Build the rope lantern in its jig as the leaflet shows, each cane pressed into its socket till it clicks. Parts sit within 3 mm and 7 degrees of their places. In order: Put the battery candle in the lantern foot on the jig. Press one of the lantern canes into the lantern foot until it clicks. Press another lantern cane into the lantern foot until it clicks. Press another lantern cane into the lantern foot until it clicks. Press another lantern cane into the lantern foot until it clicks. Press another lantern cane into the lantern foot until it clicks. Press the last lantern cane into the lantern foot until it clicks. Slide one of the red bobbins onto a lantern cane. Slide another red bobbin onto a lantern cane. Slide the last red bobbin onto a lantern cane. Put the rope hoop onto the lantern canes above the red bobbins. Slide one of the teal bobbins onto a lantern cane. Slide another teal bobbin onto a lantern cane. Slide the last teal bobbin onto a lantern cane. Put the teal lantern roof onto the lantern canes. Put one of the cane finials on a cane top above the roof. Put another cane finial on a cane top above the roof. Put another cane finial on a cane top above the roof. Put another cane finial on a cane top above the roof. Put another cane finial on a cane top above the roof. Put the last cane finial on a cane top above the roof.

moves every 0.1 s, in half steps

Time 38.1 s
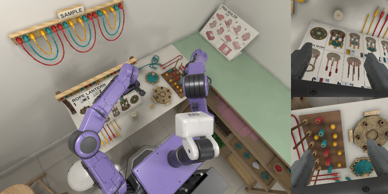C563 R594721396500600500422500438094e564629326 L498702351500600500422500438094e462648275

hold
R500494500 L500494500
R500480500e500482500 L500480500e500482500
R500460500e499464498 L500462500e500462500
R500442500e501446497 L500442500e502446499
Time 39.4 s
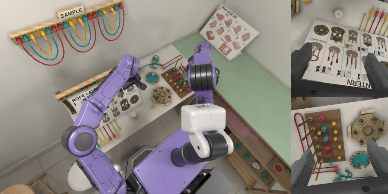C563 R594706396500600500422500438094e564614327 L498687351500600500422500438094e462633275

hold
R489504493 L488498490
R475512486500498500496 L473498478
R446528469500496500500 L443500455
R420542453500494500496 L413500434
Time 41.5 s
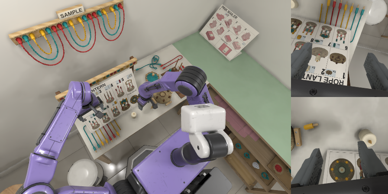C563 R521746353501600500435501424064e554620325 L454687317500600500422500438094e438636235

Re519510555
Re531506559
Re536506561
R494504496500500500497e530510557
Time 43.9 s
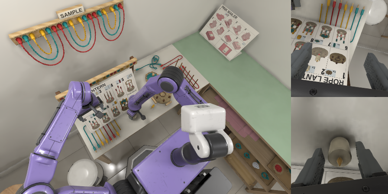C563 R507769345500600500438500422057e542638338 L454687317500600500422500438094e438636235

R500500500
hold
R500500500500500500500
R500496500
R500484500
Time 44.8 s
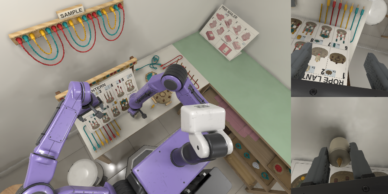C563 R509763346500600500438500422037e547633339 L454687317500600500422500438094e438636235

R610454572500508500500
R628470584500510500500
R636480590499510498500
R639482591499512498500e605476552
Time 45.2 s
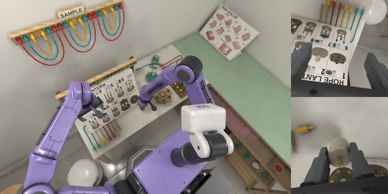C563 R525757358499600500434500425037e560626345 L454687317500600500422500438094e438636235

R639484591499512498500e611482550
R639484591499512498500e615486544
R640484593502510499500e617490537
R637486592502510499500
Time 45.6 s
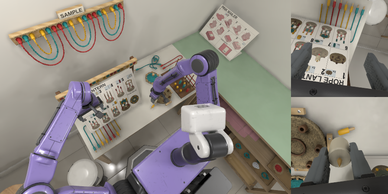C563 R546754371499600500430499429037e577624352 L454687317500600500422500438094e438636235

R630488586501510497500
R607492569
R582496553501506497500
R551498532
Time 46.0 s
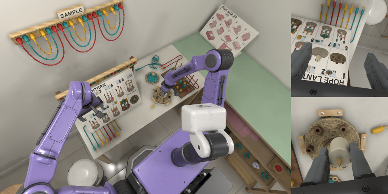C563 R563753382500600500427500432037e592624355 L455687317500600500422500438094e438636235

hold
hold
hold
hold
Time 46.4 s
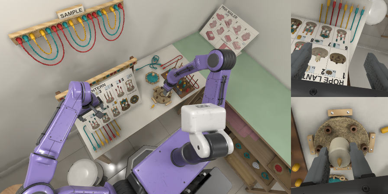C563 R566753385500600500427501432037e594624355 L454687317500600500422500438094e438636235

hold
R493510509
R485522516
R477540524
R474550527
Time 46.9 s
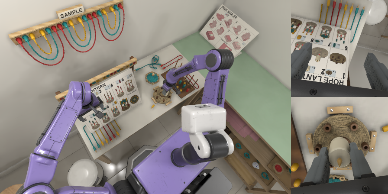C563 R564755386501600500426501432037e592626358 L455687317500600500422500438094e438636235

R478552521
R486546514
hold
R498516501
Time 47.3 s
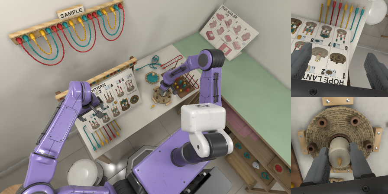C563 R562762389501600500426501432037e587632362 L454687317500600500422500438094e438636235

hold
hold
hold
R500500500498500501513
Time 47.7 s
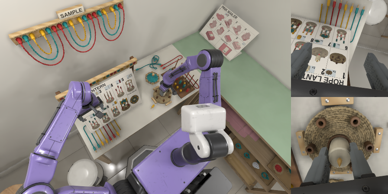C563 R562763389500600501426501432037e587632363 L454687317500600500422500438094e438636235

hold
hold
hold
R500498500
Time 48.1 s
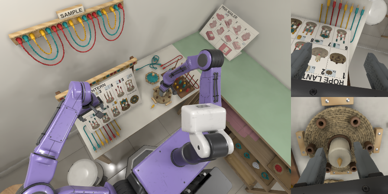C563 R562763389500600500426500432050e588633363 L454687317500600500422500438094e438636235

R500484500
R500464500
R503430501
R511400507500500500495
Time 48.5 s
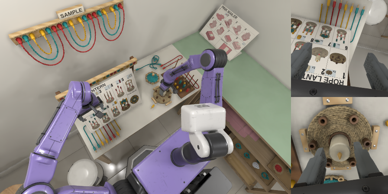C563 R562758389500600500426500432050e589630361 L454687317500600500422500438094e438636235

R537390525500504500500
R567396547500506500491e598462455
R596416569500508500500e605484467
R613434586500508500495e603500478
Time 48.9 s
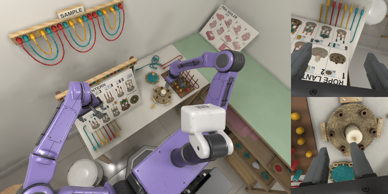C563 R571742396500600500425500434034e602623354 L454687316500600500422500438094e438636235

R624444592499510498500e592512484
R628450595499510498493
R630456594499510498500e561520496
R630464594499512498496e539520507
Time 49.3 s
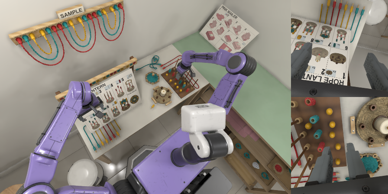C563 R589735410500600500421500438023e615625352 L454687317500600500422500438094e438637235

R630482594499510498500e518524519
R624496590500510500500e512532527
R601508575e513536529
R576510555502506499500e515534524
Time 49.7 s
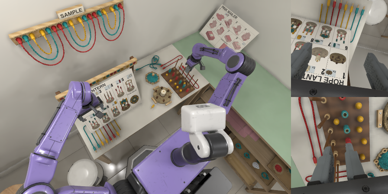C563 R606734423499600499419499442024e619629355 L454687317500600500422500438094e438636235

R547508534
hold
hold
hold
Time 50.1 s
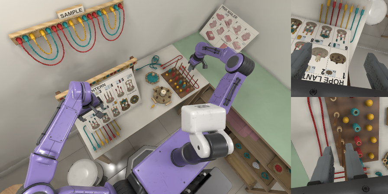C563 R611735425500600500418500443024e620632357 L454687317500600500422500438094e438636235

hold
hold
R500514500
R500530500
R497558499
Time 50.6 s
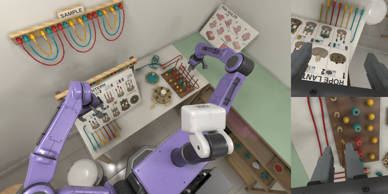C563 R611736426500600500418500443024e620633357 L455687317500600500422500438094e438636235

R500578500
R500594500
R500600500
R500588500
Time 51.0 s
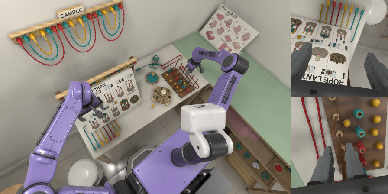C563 R611748426500600500418500443024e619639362 L454687317500600500422500438094e438636235

R499572498
R500544500
hold
R500508500
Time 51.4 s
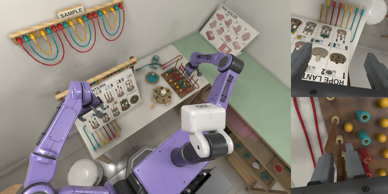C563 R611757426500600500418500443024e619644366 L454687317500600500422500438094e438636235

R500502500500500500477
hold
hold
hold
R500498500
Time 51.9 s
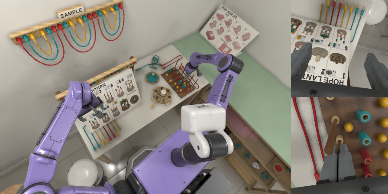C563 R611758426500600500418500443006e619644366 L454687317500600500422500438094e438636235

R499486498
R497466499
R485434493
R466410483
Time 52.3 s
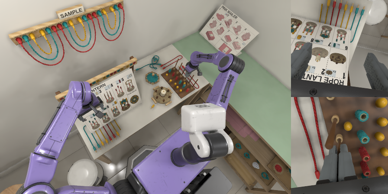C563 R610754426500600500418500443006e619642364 L455687317500600500422500438094e438636235

R430410467e474428460
R397424449e458428462
R372442437e442434466
R361454432e432440468
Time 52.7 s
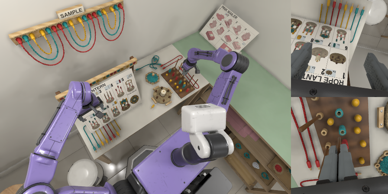C563 R598742420500600501418500443006e614631359 L455687317500600500422500438094e438636235

R356458430e428446467
R356460428
R355466422
R359476416
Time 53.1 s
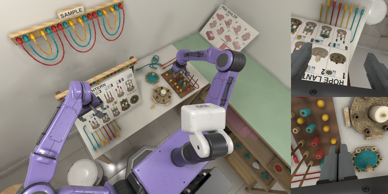C563 R577736410500600500418501443006e602623354 L454687317500600500422500438094e438636235

R370498404
R385522392
R403544383
R418556385
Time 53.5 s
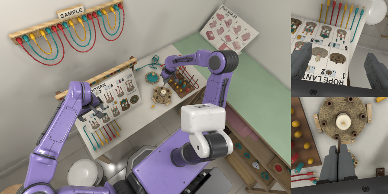C563 R559737395501600500418501443006e590619349 L454687317500600500422500438094e438636235

R440552403
R457542426
R474524454
hold
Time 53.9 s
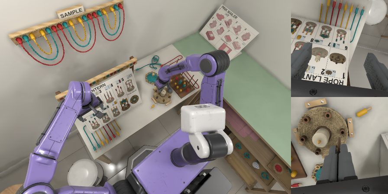C563 R551744382500600500418500443006e581619347 L454687317500600500422500438094e438636235

hold
R499502496
hold
hold
R500512500
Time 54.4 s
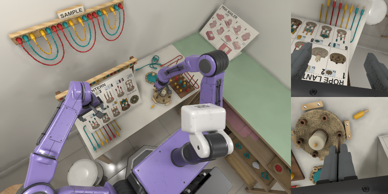C563 R550744381500600500418500443006e581619347 L454687317500600500422500438094e438636235

R500522500
R502536499
R500544500
R500546500
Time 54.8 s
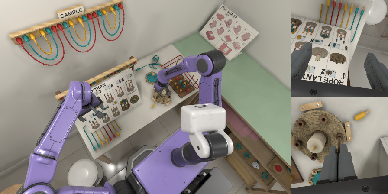C563 R550748381500600500418500443006e579621349 L454687317500600500422500438094e438636235

R500546500
R500544500
R502542499
R502538499
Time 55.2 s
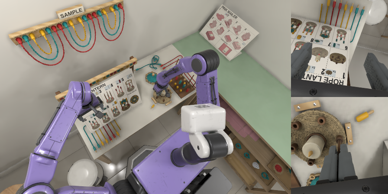C563 R550754381500600500418500443006e576625352 L454687317500600500422500438094e438636235

R501542497
R502540499
hold
hold
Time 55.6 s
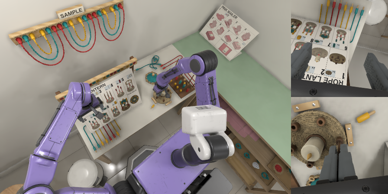C563 R550756381500600501418500443006e574626353 L455687316500600500422500438094e438636235

hold
hold
R502520499
R503512501
R503502501
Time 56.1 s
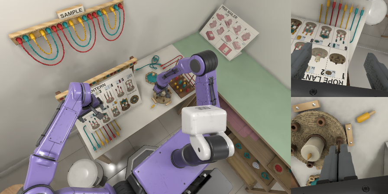C563 R550756381500600501418500443006e575626353 L455687316500600500422500438094e438637235

R503494501
hold
hold
hold
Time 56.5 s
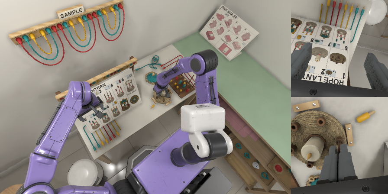C563 R550756381500600500418500443006e575626353 L454687317500600500422500438094e438637235

R500494500
hold
hold
R500500500
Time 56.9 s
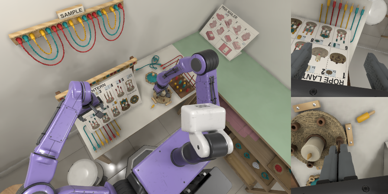C563 R550755381499600500418499443006e576625353 L454687317500600500422500438094e438636235

R500504500502500499516
hold
hold
hold
